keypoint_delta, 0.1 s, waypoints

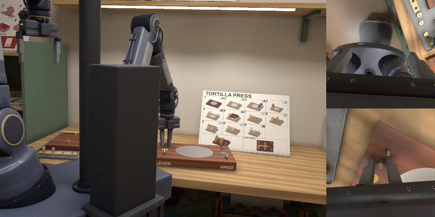R 28 386 1292, 0 100 1, 89 -1 45, 22. L -403 32 1007, 0 100 0, 64 0 77, 110. Base. Camera 436, 1 17 98, 100 -4 0

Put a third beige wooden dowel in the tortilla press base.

R492475502490500493508500502 L500500499499500501499500501 B500500500
